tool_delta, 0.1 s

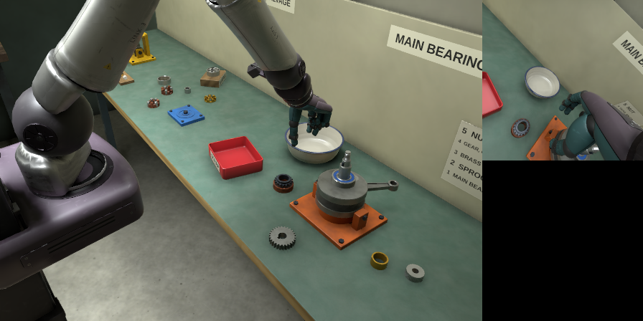R 147 503 811, 0 100 0, 69 0 73, 57, tips 15 11 124, 23 83 125, 6 83 126, -10 40 66, -22 39 60. Base. Camera 692, 0 58 81, 100 1 0

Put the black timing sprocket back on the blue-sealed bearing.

R531498555498500500500t500500500i500501500m500501500r500500500l500500500
